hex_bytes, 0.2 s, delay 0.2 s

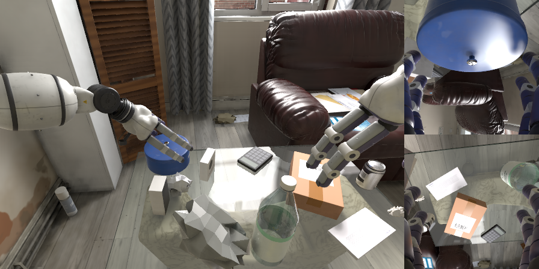R 387 345 364, 0 100 0, -100 0 1, 202, tips 29 -117 235, 29 116 235, -29 116 235, -29 -116 235. L -143 545 768, 52 76 39, -60 -1 80, 202, tips 30 117 234, 29 -117 235, -29 -116 235, -29 116 235. Camera 1081, 0 56 83, 100 0 0

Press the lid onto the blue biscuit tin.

80080080080080080000080080080080080080080080080080080080076676F6427FA7F77FF000800800800800800800800800800800800800
